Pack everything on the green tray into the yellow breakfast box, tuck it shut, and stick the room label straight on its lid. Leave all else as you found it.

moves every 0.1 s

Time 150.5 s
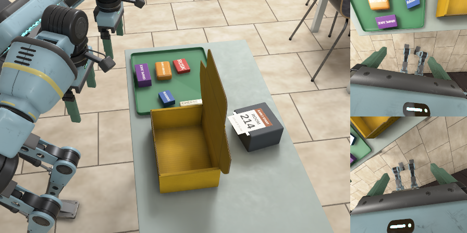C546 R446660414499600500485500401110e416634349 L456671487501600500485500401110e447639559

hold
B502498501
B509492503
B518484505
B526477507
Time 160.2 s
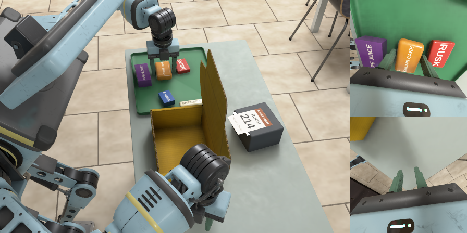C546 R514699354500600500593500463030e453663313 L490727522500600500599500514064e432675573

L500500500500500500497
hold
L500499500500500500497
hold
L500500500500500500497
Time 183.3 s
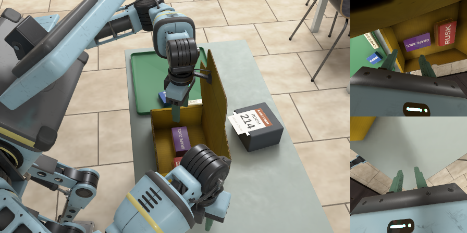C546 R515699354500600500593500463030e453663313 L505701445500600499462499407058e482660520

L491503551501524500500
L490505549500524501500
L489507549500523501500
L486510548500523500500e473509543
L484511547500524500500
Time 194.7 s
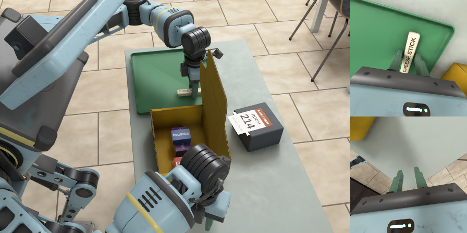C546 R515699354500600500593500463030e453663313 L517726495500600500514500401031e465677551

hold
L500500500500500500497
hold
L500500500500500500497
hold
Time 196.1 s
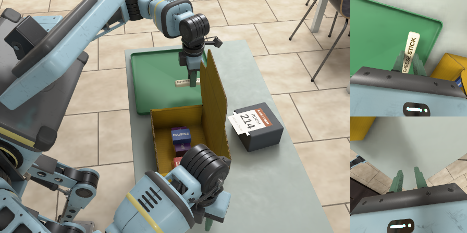C546 R514699354500600500593500463030e453663313 L514712493500600500514500401024e466670551

L472465476
L468482468
L477493457
L489498449
L498500445e526493460
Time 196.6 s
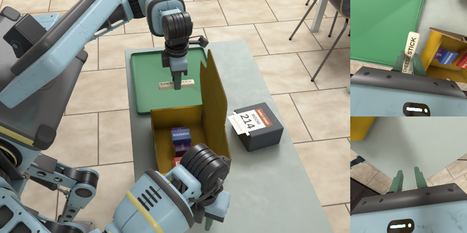C546 R514699354500600500593500463030e453662313 L503701476501600500514500401024e472664541

L503500445e524492456
L505500444e522493453
L506500444e519495451
L507500445e516494449
L507500445
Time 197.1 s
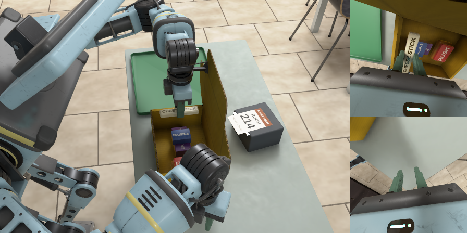C546 R515699354500600500593500463030e453662313 L505701443500600500514500401024e483661515

L507500446
L507500446
L507500446
L506500449e498497448
L504500468e496496467
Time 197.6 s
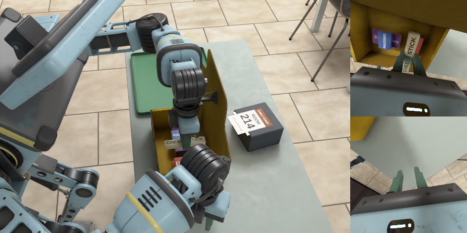C546 R515699354500600500593500463030e453662313 L509701414500600500514500401024e485660486

hold
hold
hold
hold
hold
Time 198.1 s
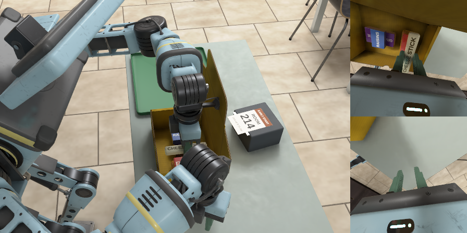C546 R515699354500600500593500463030e453662313 L509701411500600500514500401024e485659483

L502516502
L503532503
L502535503
L501526501500500500511
L500514500
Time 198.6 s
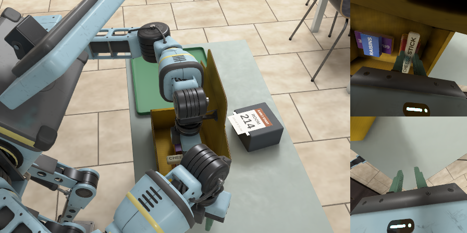C546 R515699354500600500593500463030e453662313 L510713412500600500514500401024e487666485

hold
hold
L500500500
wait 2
R500498500 L499498500
R500493500e502505501 L499493500e499502499
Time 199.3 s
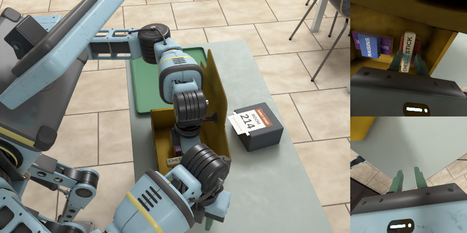C546 R515698354500600500593500463030e453662313 L510715412500600500514500401035e487667485

R499486500e503505503 L500486500e498502498
R500480500e503498504 L500480500e497498496
R500476500e503494506 L500477500e497496495
R500476501500500499500e503492506 L500476500e497494495
R500481500e501492504 L500480500e497492496
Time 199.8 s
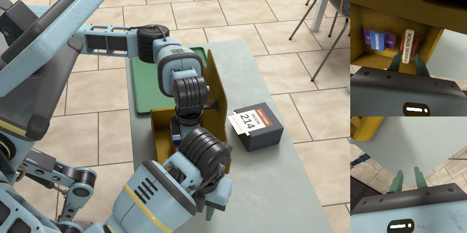C546 R514686354501600500593499463030e455661315 L510703412500600500514500401035e485666483

R500483499e501491504 L500483500e497491497
R500484500e501490504 L500484500e497491497
R500485501e501489504 L501485500e497490497
R500483500e501488504 L500483500e497489497
R500483500e501489504 L500484500500500499500e497490497
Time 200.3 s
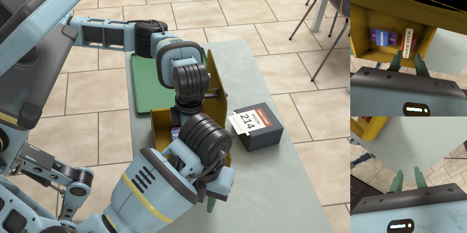C546 R515677354501600500593499463030e455655317 L510693412500600500514500401035e484660481

R500483500e500486504 L500483500e496489497
R500480500e499481503 L500480500e496486496
R500478500e499478503 L500478500e496486495
R500480500e499480503 L500480499e496487495
R500483500e499482503 L500483500e496489495
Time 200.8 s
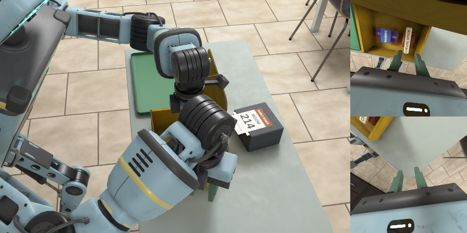C546 R514667354501600500593499463030e455646319 L510684412501600500514500401035e481653479

R500484500e498482502 L500484500e495490495
R500487500500500501500e497482502 L500487500500501501500e494492495
Re498488502 Le495499494
hold
hold
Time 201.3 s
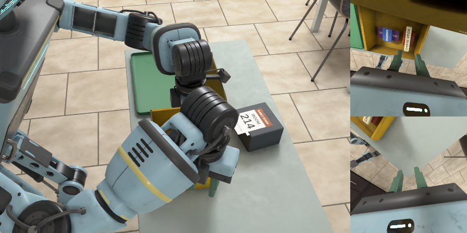C546 R515663354500600500593500463030e454639320 L510679412500600500514500401035e479651477

hold
R500498500
hold
R503500505501498500500 L500493506500503500500
R508501514502493500500e505494508 L500480520499510499500e506483523
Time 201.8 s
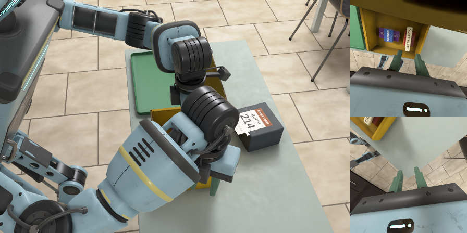C546 R515662356500600501594500465030e454639320 L510677413500600500510500400035e479651478

R510501519502490500500e506490510 L499474534499517498500e508472542
R509500518502490499500e505491509 L499480545498523498500e506473556
R507501514502492499500e504494507 L498489549498526499497e501476560
R507500511503493499500e504495506 L498492549498527498500e496475559
R507500511503492500500e504495507 L498492550499527498500e490474558
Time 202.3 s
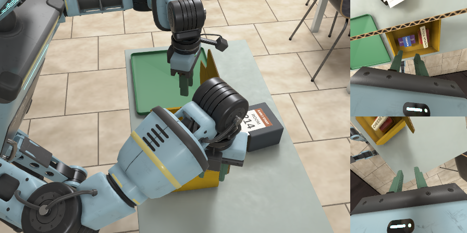C546 R520663364500600506598501481030e457635325 L509669438504600496465498406032e481637506

R506501512502492500500e504495508 L498492550499527499500e487480553
R507500512502492499500e504495508 L498491550498527498500e485490550
R506501512502493499500 L498493549498527498500e484502545
R507501514502493500500 L501493544498527498500e484504538
R510501517502492500500 L506494537499527498500
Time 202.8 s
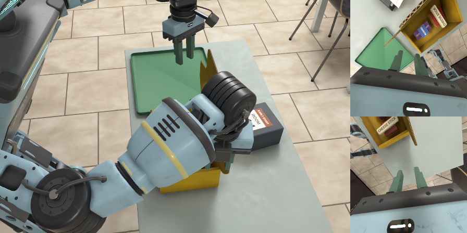C546 R523664370500600509600501494030e460633330 L508665462504600491427497431032e472633532

R513503522502491500500 L512497528499527498500
R515504526502491499500 L518500516498527498500
R517503529502491499500 L524502507498527498500
R518503532503491499500 L527502502499528497500
R515503527502493500500 L523502501499523498500
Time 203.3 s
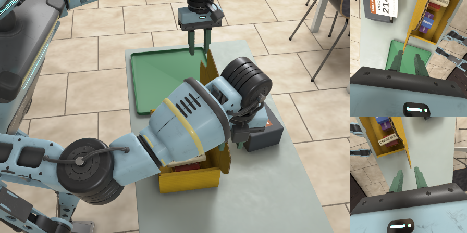C546 R532665386498599514599500512030e466633345 L520665470502599487402499480032e471635534

R507502513501497500500 L511501500499511499500
L502500499500503499500
hold
L500500500
hold
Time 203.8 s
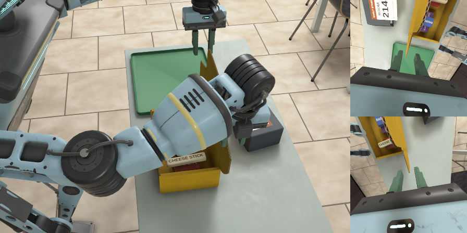C546 R533666388498599514599500514030e467633349 L521665470502599486401500486032e472635533

hold
hold
R499512503 L501515499
R498525506 L502529498e500511502
R499531506 L502534498e500513502
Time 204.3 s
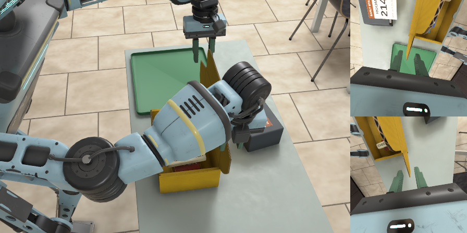C546 R533673389498599514599500514030e467636348 L522673470502599487401500486032e472638533

R500527504 L501528497e500511501
R499516502 L500516497
R499505501 L500505499
hold
R500500500500500500470 L500500500500500500469
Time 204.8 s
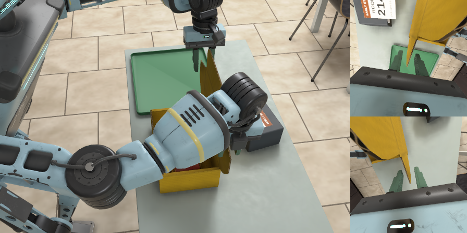C546 R533678390498599514599500514030e467640347 L522679469502599486401500486031e472641534

hold
L500500500
hold
hold
hold
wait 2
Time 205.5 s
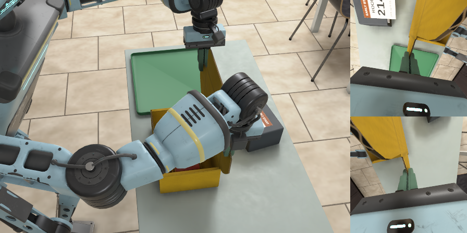C546 R532679390497599514599501514002e467640347 L522679469502599486401500486002e472641534

R498499500500508499500 L497500500500492500500
R495499500500516499500 L494500499500484500500
R493499500500519499500e497499486 L493500498500481500500
R493499500500519500500 L493500497500481501500
R493499501500519500500 L493500497500481501500
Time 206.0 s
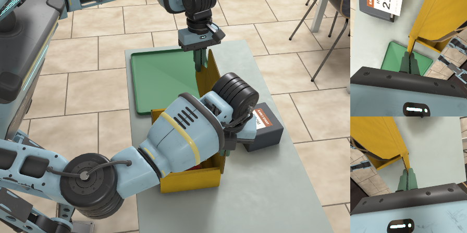C546 R530679390501599514599500488002e466640342 L519679468506599487408501461002e471642535

R493499502500519500500 L494500497500481501500
R493499502500519500500 L494500496500481501500
R493500503500519500500 L494500496500481501500
R494500503501519500500 L494500495501481501500e501496498
R494499503500519500500 L495501495500481501500e501495498
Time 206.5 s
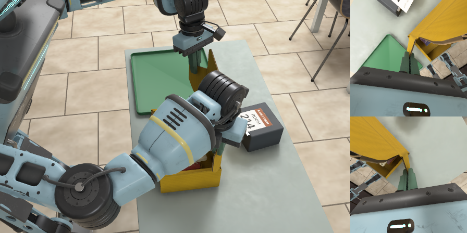C546 R526679391506599513589500455002e464642338 L516679466510599490427500432002e471641536

R494499504500519500500 L495501495500481501500
R494499504501519499500 L495501495500481501500
R494500504501519499500 L495501494501481500500
R494500505501518499500 L495501494501481500500
R494500505501519498500 L494502494500481499500
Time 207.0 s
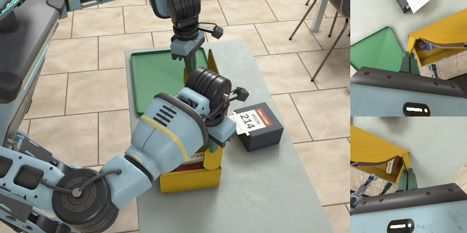C546 R523679393510599510570500429002e463643336 L514679463514599493452501413002e472640534

R493500505502519496500 L494502494500481498500
R492501505502518496500e497500493 L493503494500481497500
R492501505503518495500e496500491 L493503494500481496500
R492502505503518494500 L493504493500482495500
R492502505504518493500 L492505493500482494500
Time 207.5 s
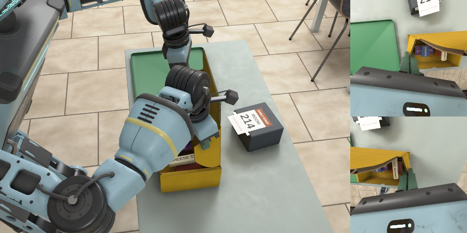C546 R518680397522597507540497408002e462644333 L510680459524597499487503401002e473641531

R491503505504517492500 L492506494499483492500
R490504504505516490500 L491507494499484490500
R488506503506514488500 L489509494499486488500
R487508502506512486500 L488511495499488486500e502503495
R487510500505509484500 L487513496500491485500
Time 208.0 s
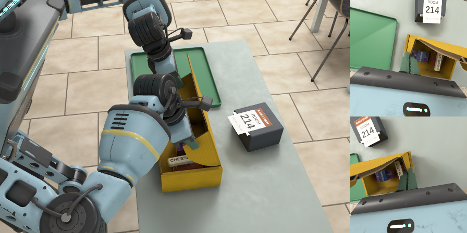C546 R513683399540591506516499401002e458649327 L505683455541591505512500401002e475642528

R487512499505505483500 L487515498501494484500
R488514498504503482500 L487517499502497483500
R489514497503502482500 L488518500503498483500
R489515497503501482500 L489519500503499482500e505503484
R490516497503501482500 L490519501504499482500e507499481
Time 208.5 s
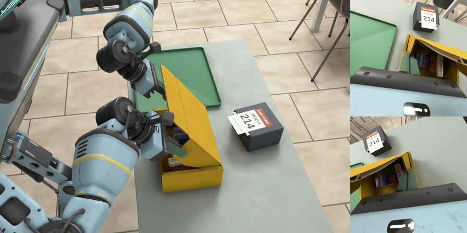C546 R506691399571570509510503401002e451659319 L498691453571570510517496402002e477646523

R491518497503500482500 L492520501504499483500e506508478
R493518497503500483500 L493520501503498483500e505517477
R494517498503501483500 L494519501502498483500e506509472
R495516498502501485500 L494518500502499485500e509482456
R496512497501500489500 L497513501502499489500e508469456
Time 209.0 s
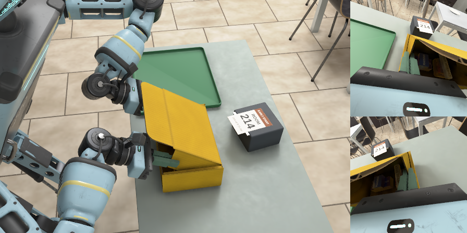C546 R502700398590542512511505401002e443673316 L494701453589543512516495401002e481646507

R498506497 L499506502502499495500e503481474
R502497499500500504500 L502498503500498503500e500489500
R505488500498500513500 L505490504499498512500e498481521
R507482500497500518500 L507484505498499518500
R508480500497500519500 L508483505498500519500
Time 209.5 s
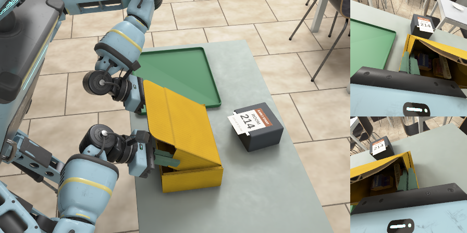C546 R503697398584553512512503401002e446667316 L495698453584553512516497401002e480634508

R509481499497500518500e515470505 L509483504499500519500
R509481499497500518500e515470507 L509483504498500520500
R507484500498500514524 L507487504498500516524
R504491499499500506500 L503494503499499508500
R501497500
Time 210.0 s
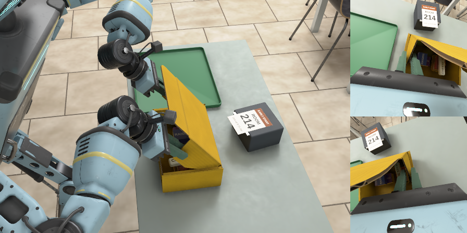C546 R506689398566575509512501401021e452655319 L499691455566574510515499401020e476626521

L501499499
hold
hold
hold
hold
R491498499 L486509499501497507503
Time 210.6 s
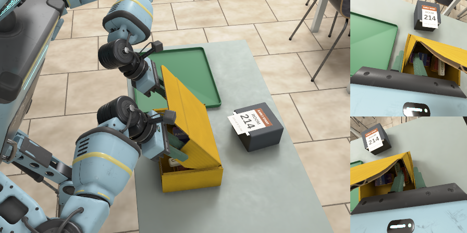C546 R506689398566574509512501401026e452655319 L499690454566574510516499401026e476626521

R481495499501500500500 L472517499502493515505e505506488
R477493497503501502500 L467518499501492518500e504506489
R479491496506503505500 L469515502500493518503
R484489495512506510500 L481506509498497516500
R490488494519508515503 L493497515497501514503
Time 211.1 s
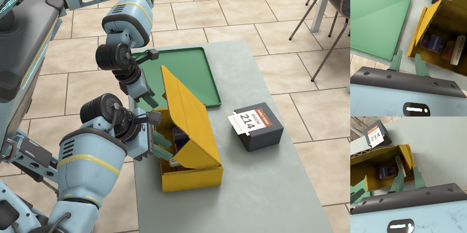C546 R496685396561578514507512401026e448654314 L485698456540590516526506404034e477629520

R493486493522509517500 L499491517495503512500
R493486493522509517500 L499491516495503511504
R493486493522510517500 L499491517495503511500
R493486493521510516500 L500491517495503512504
R494485493521509516500e482498484 L502491517495503512500
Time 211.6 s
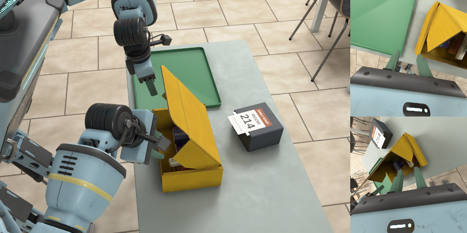C546 R493678393542584535483546413029e439654306 L484693464523597507520503402045e469629538

R494483494522509517500 L505492516494504511507
R496481496522509517500 L514497513491507511500
R499480499522510517500 L526501511487510510511e486511520
R502480502522510517500 L538507509483514510500e489515516
R503478504522509516500 L547509506479516509511e496519507
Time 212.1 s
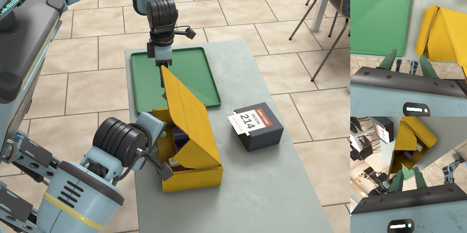C546 R491668391525574562451565442029e432655300 L492692471502599488507488401063e461635549

R504478504521509516500 L548510505479517509500e504521497
R504479504520508515500 L546510505479517507503e511522488
R504482506516507512500 L538508501476514503500e508523490
R503489508511505509500 L527509498474510499500e502525496
R502493510507503506500 L518507495473507496500
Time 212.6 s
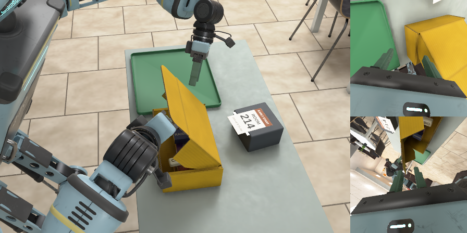C546 R493657395519554582426562476029e431657300 L516697473480583448483444419078e464647546

R502496511505502504500 L512506493472505494500
R502498511504502503500 L510506493472504493500
R502498511504502502500 L509505494472504493500
R501497510504502502500 L509504493472504493500
R501497510504501503500 L508504494472504493500
